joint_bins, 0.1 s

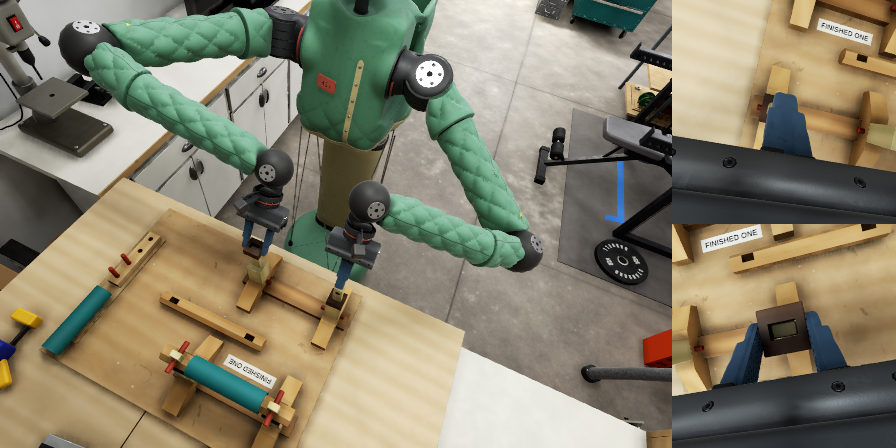R joints 105 28 -103 120 -114 80 95, 713 29 219, 52 0 -86, 0 -100 0, 41. L joints 57 51 -44 128 -127 102 58, 719 259 243, 54 2 -84, 3 -100 -1, 0. Torso joints 863. Base. Camera 1084 326 1018, -54 -15 -83, -41 91 10

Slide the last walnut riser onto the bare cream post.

127 127 124 128 125 126 130 73 128 128 128 128 128 128 128 0 128 128 128 128
